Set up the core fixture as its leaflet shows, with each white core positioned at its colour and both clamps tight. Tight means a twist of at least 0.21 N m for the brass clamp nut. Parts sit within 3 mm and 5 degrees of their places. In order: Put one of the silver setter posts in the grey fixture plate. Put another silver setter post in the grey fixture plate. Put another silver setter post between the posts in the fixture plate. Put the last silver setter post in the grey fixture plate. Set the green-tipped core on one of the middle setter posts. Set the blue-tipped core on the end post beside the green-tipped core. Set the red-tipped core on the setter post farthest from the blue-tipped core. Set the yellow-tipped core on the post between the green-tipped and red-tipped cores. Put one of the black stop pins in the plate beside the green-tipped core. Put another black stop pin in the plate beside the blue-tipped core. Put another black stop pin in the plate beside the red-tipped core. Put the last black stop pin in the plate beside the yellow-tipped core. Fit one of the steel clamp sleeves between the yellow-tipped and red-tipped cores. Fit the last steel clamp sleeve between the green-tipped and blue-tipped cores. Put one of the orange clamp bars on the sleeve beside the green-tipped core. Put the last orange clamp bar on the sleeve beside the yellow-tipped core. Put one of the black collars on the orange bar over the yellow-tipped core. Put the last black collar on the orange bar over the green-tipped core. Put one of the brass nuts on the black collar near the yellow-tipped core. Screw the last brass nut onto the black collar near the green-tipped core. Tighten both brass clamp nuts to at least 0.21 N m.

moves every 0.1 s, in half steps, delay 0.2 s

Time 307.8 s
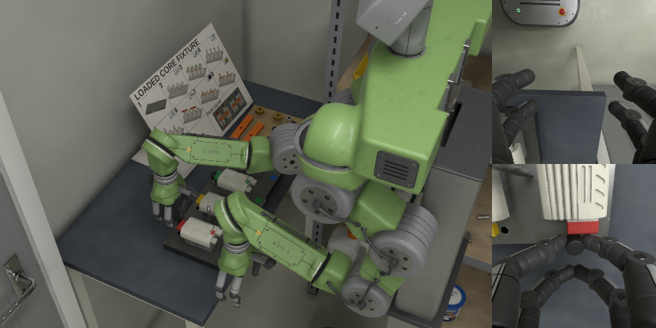C545 R447819528500600500455500411011t519487646i518514646m482505646r482495646e524763532 L492812469500600499455500411080t519548646i518452646m482452646r482548647e559765435

hold
R500498500
R498498500
hold
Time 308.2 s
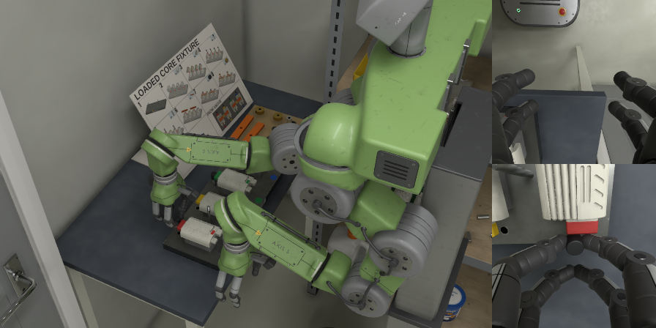C545 R447819528500600500455500411011t519487646i518514646m482505646r482495646e524763532 L492812469500600499455500411080t519548646i518452646m482452646r482548647e559765435

R500496500
R502496502
R502498502
R502502502
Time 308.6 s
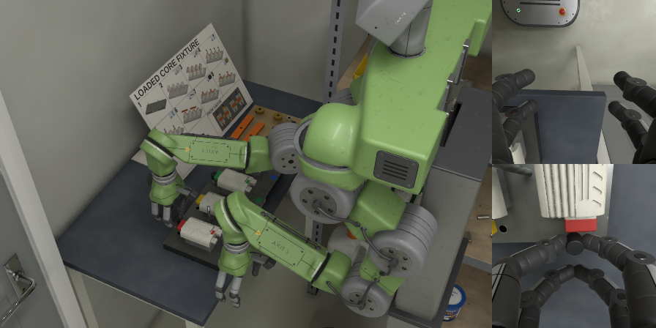C545 R447818527500600500455500411011t519487646i518514646m482505646r482495646e523762532 L492812469500600499455500411080t519548646i518452646m482452646r482548647e559765435

R502504500
R502506500
R504506501
hold
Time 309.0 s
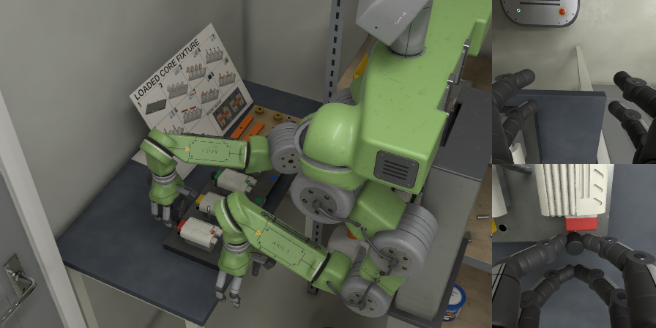C545 R446819528500600500455500411011t519487646i518514646m482505646r482495646e523762532 L492812469500600499455500411080t519548646i518452646m482452646r482548647e559765435

hold
hold
hold
hold
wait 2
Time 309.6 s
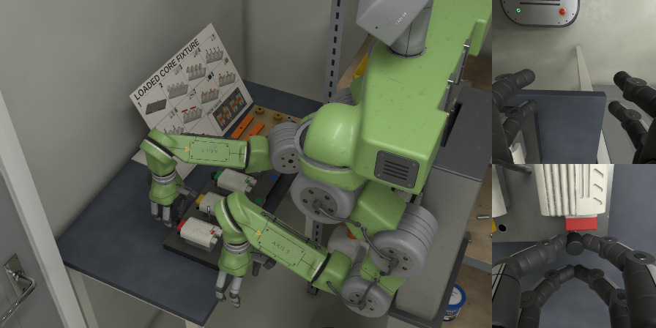C545 R446819528500600500455500411011t519487646i518514646m482505646r482495646e523762532 L492812469500600499455500411080t519548646i518452646m482452646r482548647e559765435

R504504501
hold
R506502501
R506500503
R504502503
R502502502
R502504500
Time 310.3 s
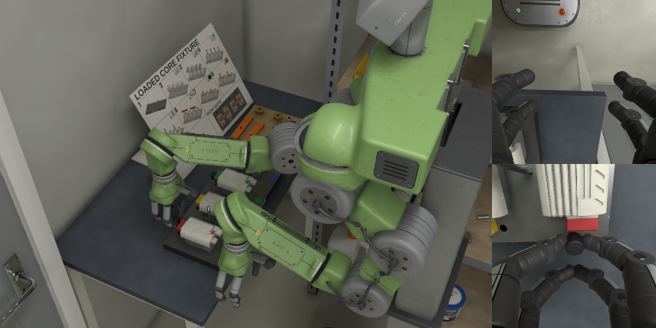C545 R447819528500600500455500411011t519487646i518514646m482505646r482495646e523762532 L492812469500600499455500411080t519548646i518452646m482452646r482548647e559765435

hold
R504506501
R506504503
R506502503
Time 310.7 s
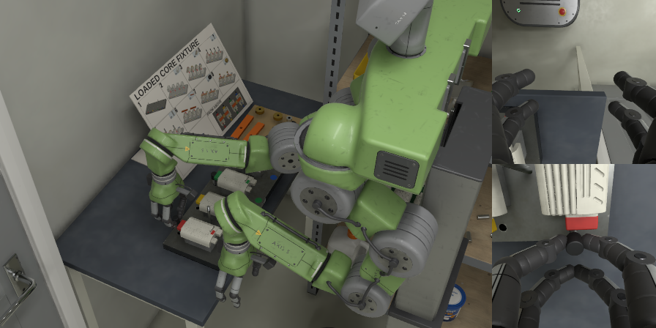C545 R446819528500600500455500411011t519487646i518514646m482505646r482495646e523762532 L492812469500600499455500411080t519548646i518452646m482452646r482548647e559765435

hold
Rt500516492i501478490
R504504501
hold
hold
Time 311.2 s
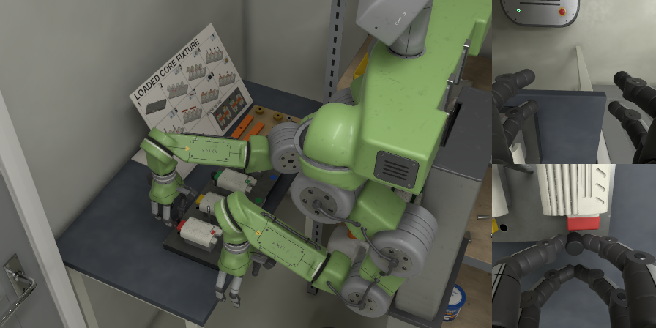C545 R447819528500600500455500411011t519487646i518514646m482505646r482495646e523762532 L492812469500600499455500411080t519548646i518452646m482452646r482548647e559765435

R507502505
R506502503
hold
R502504498
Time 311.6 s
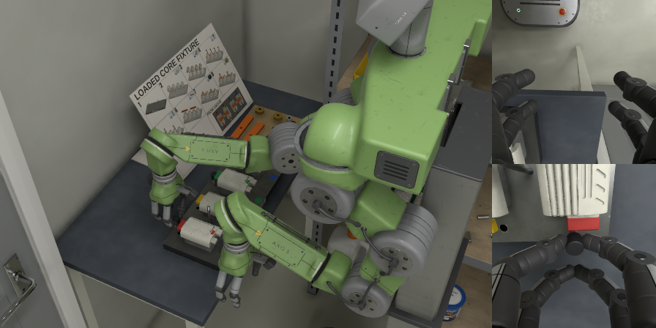C545 R447819528500600500455500411011t519487646i518514646m482505646r482495646e524762532 L492812469500600500455500411080t519548646i518452646m482452646r482548647e559765435

hold
R504506501
R506506503
R507502503
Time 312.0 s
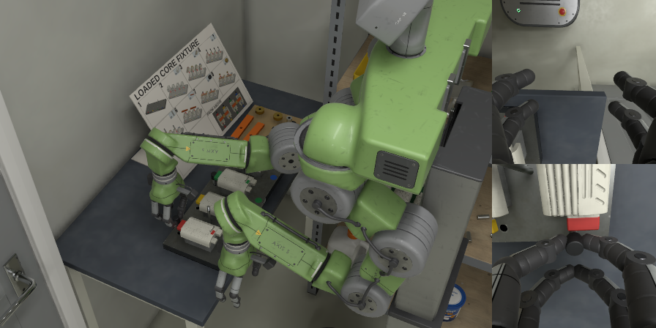C545 R447819528500600500455500411011t519487646i518514646m482505646r482495646e524762532 L492812469500600499455500411080t519548646i518452646m482452646r482548647e559765435

hold
R504504501
hold
R504506501
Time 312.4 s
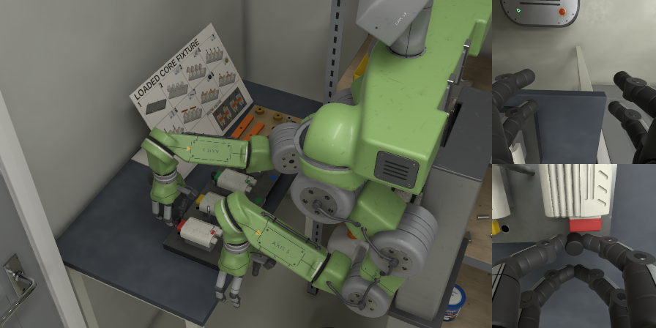C545 R447819528500600500455500411011t519487646i518514646m482505646r482495646e524763532 L492812469500600499455500411080t519548646i518452646m482452646r482548647e559765435

hold
R508504501
R508502501
hold
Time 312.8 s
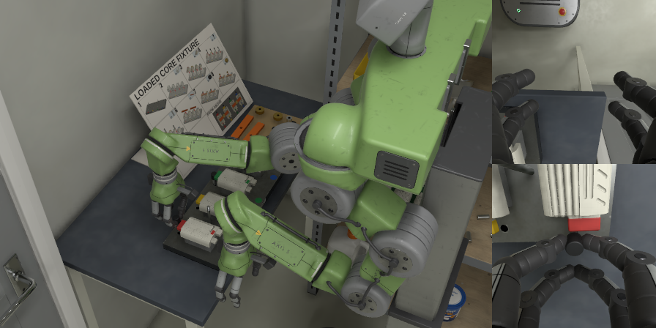C545 R447819528500600500455500411011t519487646i518514646m482505646r482495646e524762532 L492812469500600499455500411080t519548646i518452646m482452646r482548647e559765435

hold
R504504501
R504506501
hold
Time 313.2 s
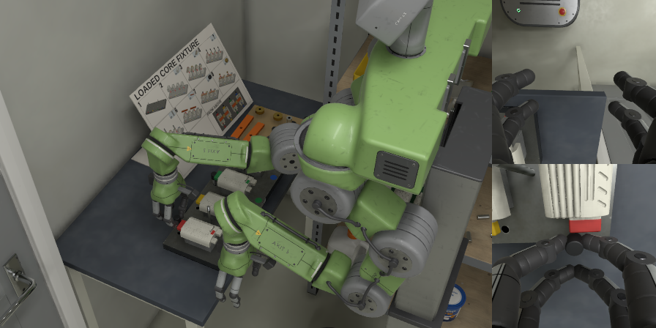C545 R447819528500600500455500411011t519487646i518514646m482505646r482495646e524763532 L492812469500600500455500411080t519548646i518452646m482452646r482548647e559765435

R508504501i501478491
R508502500i501478491
Ri501478491
R502504500i501478491
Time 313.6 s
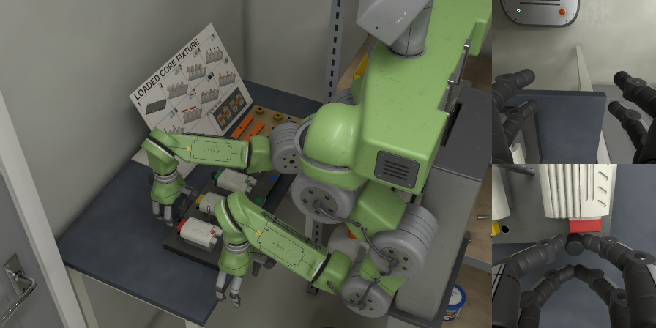C545 R447819528500600500455500411011t519487646i518514646m482505646r482495646e524763532 L492812469500600499455500411080t519548646i518452646m482452646r482548647e559765435

Ri501478491
R504506501i501478491
R506506501i501478491
R508504500i501478491
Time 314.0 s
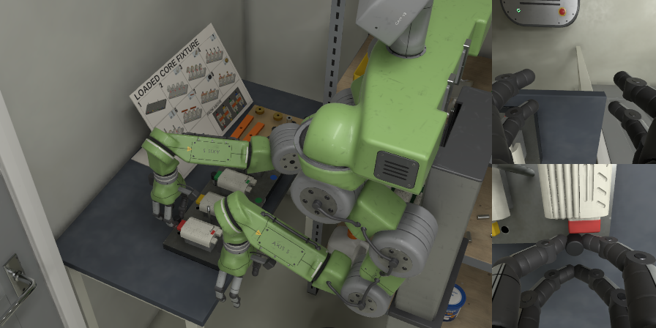C545 R447819528500600500455500411011t519487646i518514646m482505646r482495646e524763532 L492812469500600499455500411080t519548646i518452646m482452646r482548647e559765435

R506502499i501478491
Ri501478491
R502504500i501478490
R504506501i501478490
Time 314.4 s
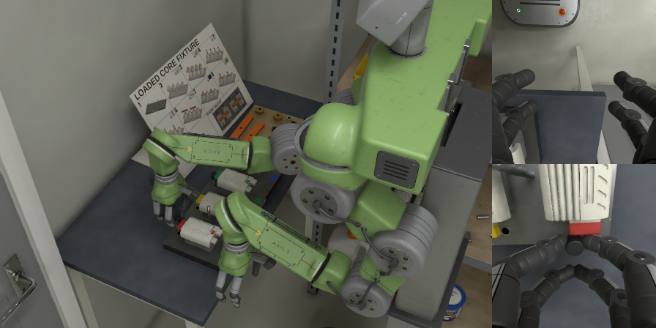C545 R448819528500600500455500411011t519487646i518514646m482505646r482495646e525763532 L492812469500600499455500411080t519548646i518452646m482452646r482548647e559765435

Ri501478490
R506506499i501478491
R507502497i501478491
Ri501478491
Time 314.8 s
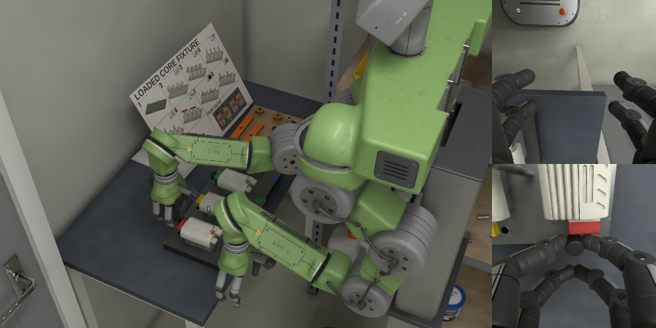C545 R448819528500600500455500411011t519487646i518514646m482505646r482495646e524763532 L492812469500600499455500411080t519548646i518452646m482452646r482548647e559765435

R503502496i501478490
R501500496i501478490
R502500498i501478490
R502498500i501477490
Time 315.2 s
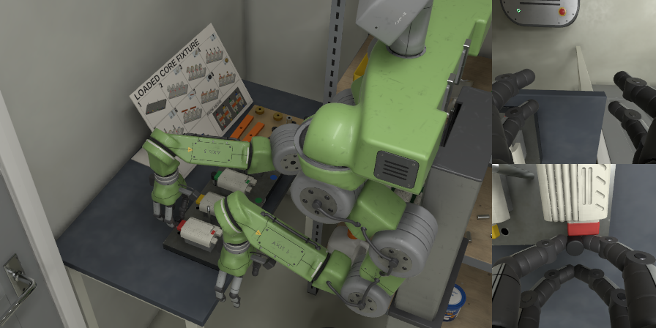C545 R448819527500600500455500411011t519487646i518515646m482505646r482495646e525763532 L492812469500600499455500411080t519548646i518452646m482452646r482548647e559765435

R500498498i501477490
R500500500i501477490
Ri501477490
R502502502i501477490
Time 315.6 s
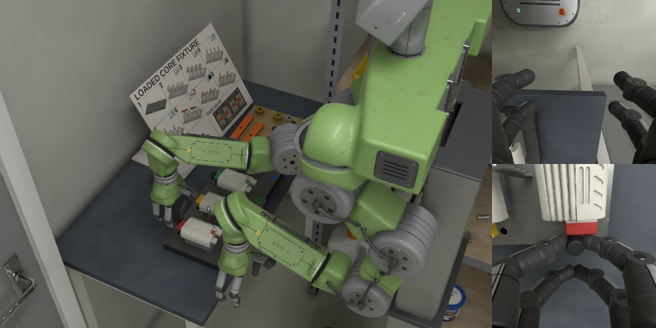C545 R448819527500600500455500411011t519487646i518515646m482505646r482495646e524763531 L492812469500600499455500411080t519548646i518452646m482452646r482548647e559765435

R502504500i501477490
Ri501477490
R506504501i501477490
R504502501i501477490
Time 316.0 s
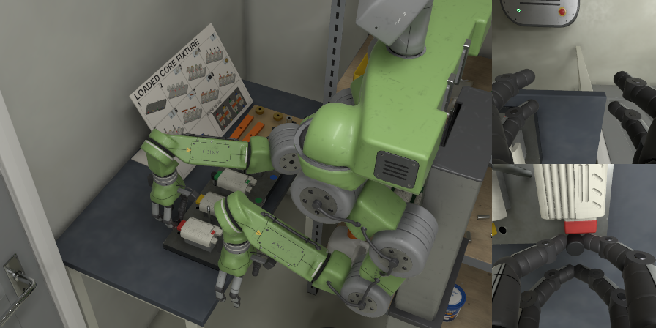C545 R447819527500600500455500411011t519488646i518515646m482505646r482495646e524763532 L492812469500600499455500411080t519548646i518452646m482452646r482548647e559765435

R500500502i501477490
Ri501477490
R500498502i501477489
Ri501477490
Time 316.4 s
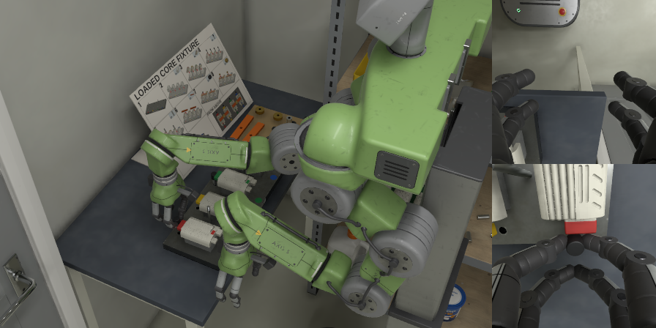C545 R447819527500600500455500411011t519488646i518515646m482505646r482495646e524762532 L492812469500600499455500411080t519548646i518452646m482452646r482548647e559765435

R500498500t499515493i501477489
R500496502i502477489
R499496504i502477489
R501498504t500515493i501477489
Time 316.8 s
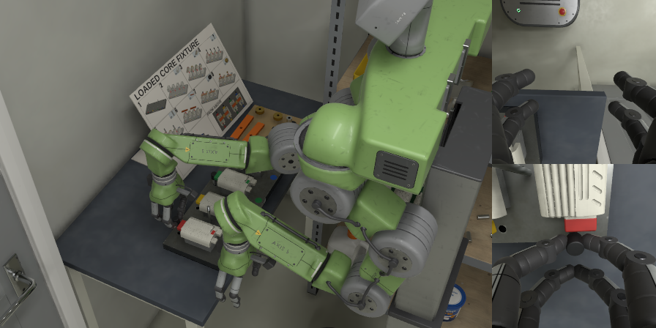C545 R447819527500600500455500411011t519488646i518515646m482505646r482495646e523762532 L492812469500600499455500411080t519548646i518452646m482452646r482548647e559765435

R502502500i501477489
R502504500i501477489
R502504500
R504506501
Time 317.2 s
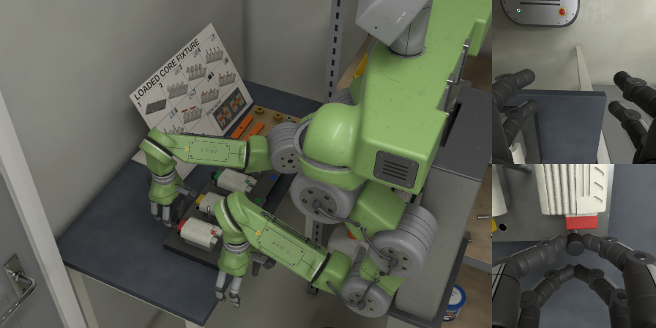C545 R446819528500600500455500411011t518488646i518515646m482505646r482495646e523762532 L492812469500600499455500411080t519548646i518452646m482452646r482548647e559765435

hold
R504508501
hold
R506506501
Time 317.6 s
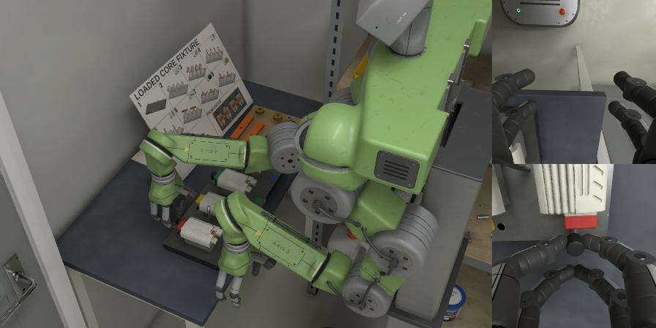C545 R446819528500600500455500411011t518488646i518515646m482505646r482495646e523762532 L492812469500600499455500411080t519548646i518452646m482452646r482548647e559765435

hold
hold
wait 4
R506504499
hold
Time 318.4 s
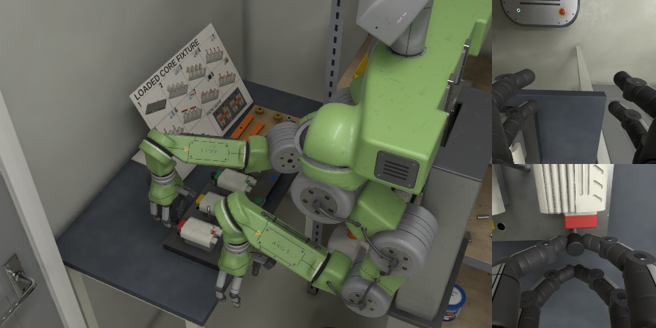C545 R446819528500600500455500411011t518488646i518515646m482505646r482495646e523762532 L492812469500600499455500411080t519548646i518452646m482452646r482548647e559765435

R511506498
R515506497
R513504496
R507502497
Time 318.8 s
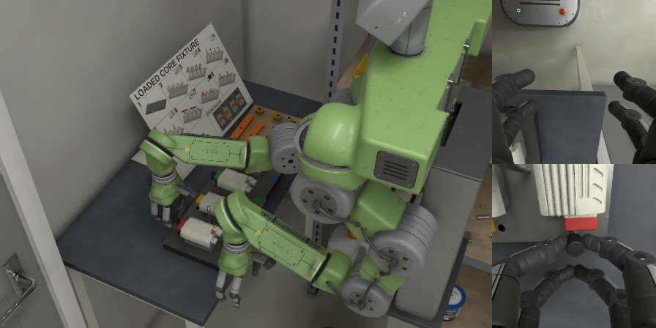C545 R447819528500600500455500411011t518488646i518515646m482505646r482495646e523762532 L492812469500600499455500411080t519548646i518452646m482452646r482548647e559765435

hold
R500500500
R500500500
R500500500
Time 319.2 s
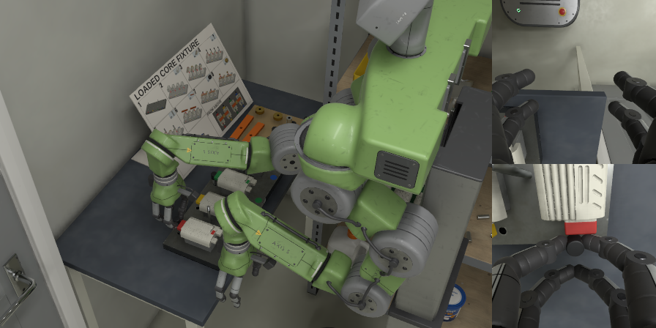C545 R447819527500600500455500411011t518487646i518515646m482505646r482495646e524763531 L492812469500600499455500411080t519548646i518452646m482452646r482548647e559765435

R500496500
R502498502500500500500
R502500502
R502502500
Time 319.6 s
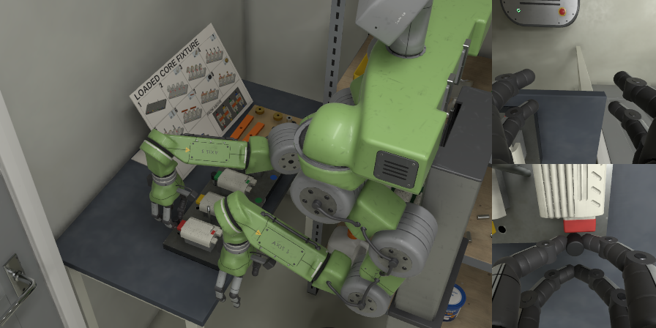C545 R447819527500600500455500411011t518487646i518514646m482505646r482495646e523762531 L492812469500600499455500411080t519548646i518452646m482452646r482548647e559765435

R502504500
R504504501
hold
hold
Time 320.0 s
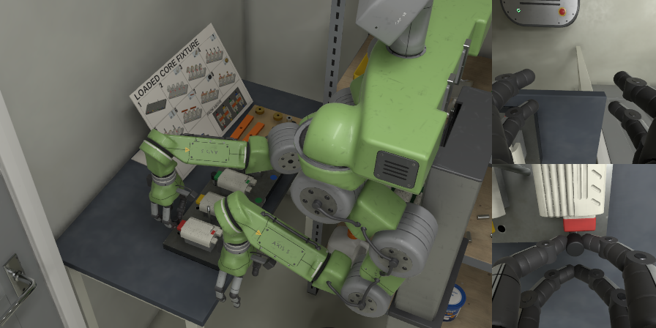C545 R446819527500600500455500411011t518487646i518514646m482505646r482495646e523762531 L492812469500600499455500411080t519548646i518452646m482452646r482548647e559765435

hold
R504502501
R504498501
R506496503
R507496505
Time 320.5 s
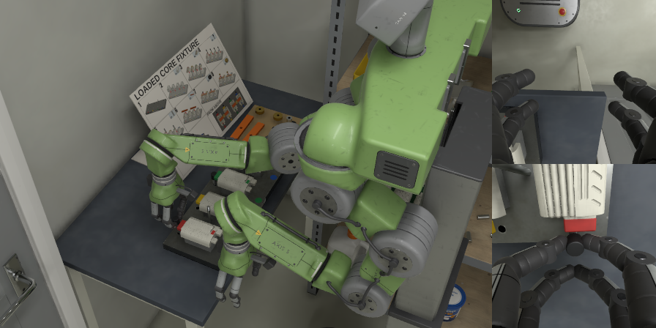C545 R447819527500600500455500411011t518487646i518514646m482505646r482495646e523762532 L492812469500600499455500411080t519548646i518452646m482452646r482548647e559765435

R505500505t501515494i499477489
R504506503i499477489
R504508501i499477489
R506512499t500515493i499477489
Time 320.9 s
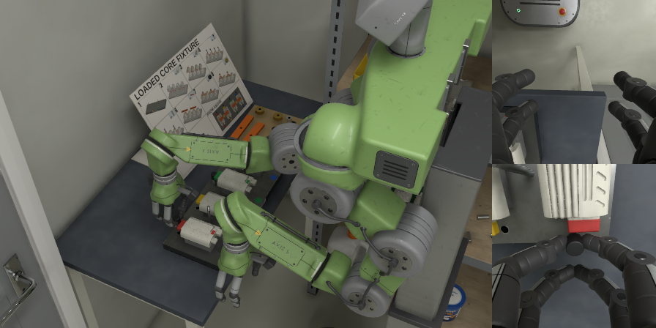C545 R447819528500600500455500411011t518487646i518514646m482505646r482495646e524763532 L492812469500600499455500411080t519548646i518452646m482452646r482548647e559765435

R502498500i499477490
Ri499478490
Ri499478490
Ri499477489
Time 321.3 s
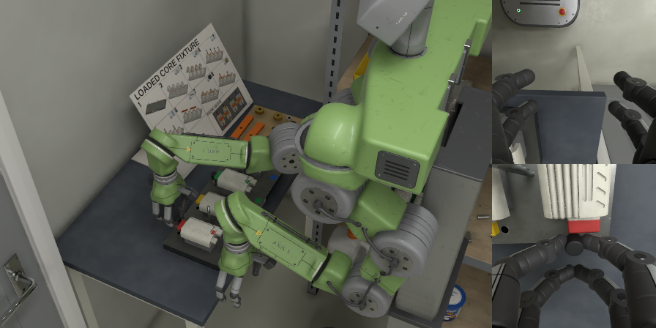C545 R447819528500600500455500411011t519487646i518514646m482505646r482495646e524762532 L492812469500600499455500411080t519548646i518452646m482452646r482548647e559765435

Ri499477489
Ri499477489
R506498499i499477489
R504496501i499477490
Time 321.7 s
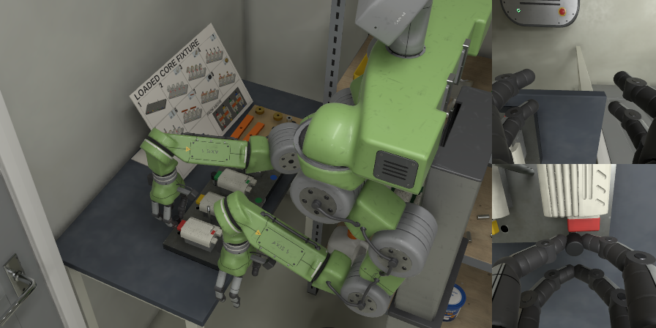C545 R447819528500600500455500411011t519487646i518514646m482505646r482495646e524762532 L492812469500600499455500411080t519548646i518452646m482452646r482548647e559765435

R504496501500500502500i499477490
Ri499477489
Ri499477489
R502502500i499477489
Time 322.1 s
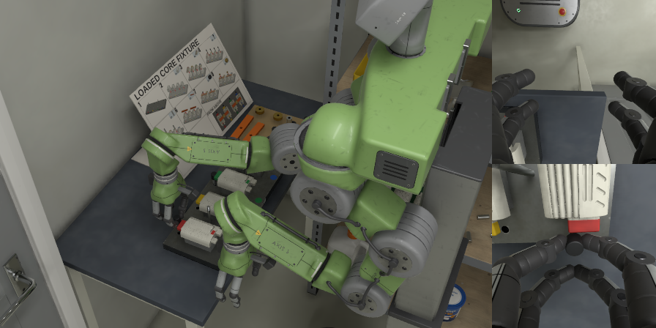C545 R447818528500600500455500411011t519487646i518514646m482505646r482495646e524763532 L492812469501600499455500411080t519548646i518452646m482452646r482548647e559765435

R502508500i499477489
R504510501i499477489
R504514501i499478490
R504518501i499478490
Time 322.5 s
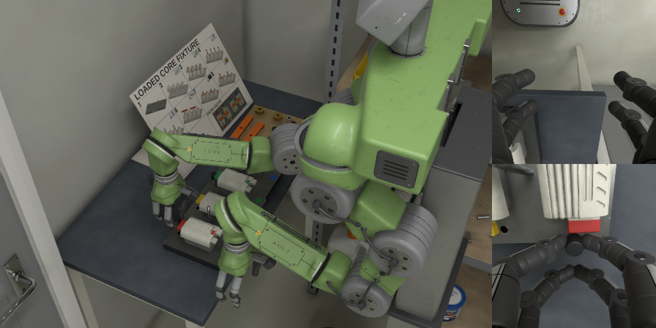C545 R447819528499600500455500411011t519487646i518514646m482505646r482495646e524763532 L492812469500600499455500411080t519548646i518452646m482452646r482548647e559765435

R504498501i499478490
hold
Rt500509496i500487494m500479489r500521489
hold
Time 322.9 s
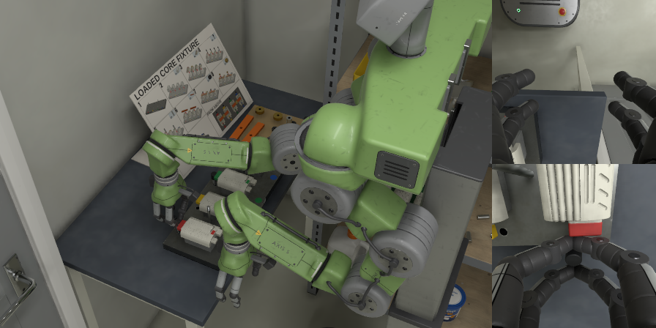C545 R448820528500600500455500411000t519494643i518505643m482505646r482495646e524763532 L492812469500600499455500411080t519548646i518452646m482452646r482548647e559765435

hold
Ri500486493m500478488r500522488
Rm500479488r500521488
Rt500494503i500507504m500502501r500498501
